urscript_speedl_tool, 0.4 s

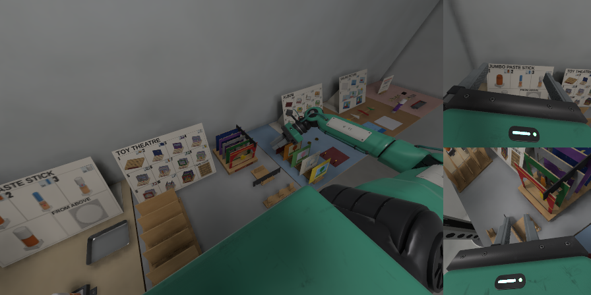R 258 514 513, -70 70 -13, -1 18 98, 26. L -655 247 18, -39 29 88, 92 5 39, 110. Base. Head -30 46. Camera 730, 0 72 70, 100 0 0

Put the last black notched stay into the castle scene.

speedl(in_tool([-0.042, -0.031, -0.027, 0.57, -0.10, -0.40]), a=5) # right
rq_move(188) # right
speedl(in_tool([0.000, 0.000, 0.000, 0.00, 0.00, 0.00]), a=5) # left
rq_move(0) # left
set_base([0.000, 0.000, 0.000])
set_head([0.00, 0.00])
